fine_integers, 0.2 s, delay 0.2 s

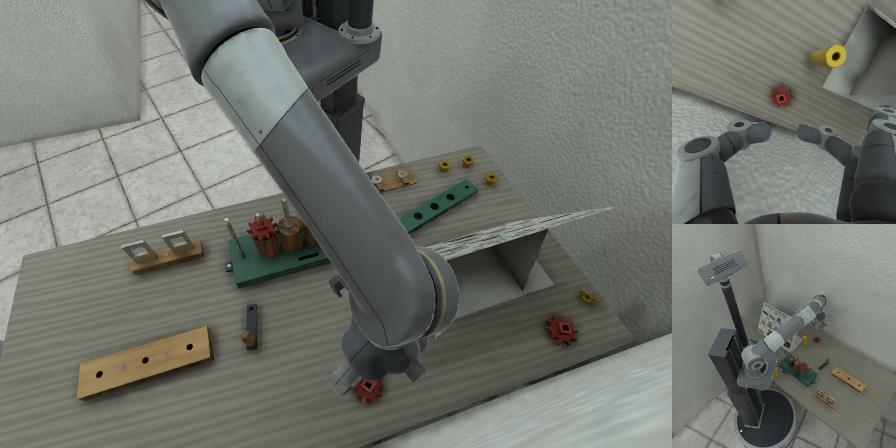R 399 584 194, -1 -1 -100, -98 18 1, 31, tips 0 -28 158, 30 119 162, 0 26 160, -30 125 157. Base. Camera 540 627 781, -42 -38 -83, -67 74 0
39937,58360,19404,20059,-23999,37,3053,0,-2787,15754,3034,11874,16220,0,2597,15976,-3034,12477,15694,0,0,0

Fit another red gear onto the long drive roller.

40163,59163,10796,23130,-21258,68,3045,0,-2750,15728,3034,12173,15921,0,2607,15968,-3034,12383,15747,-25,0,1
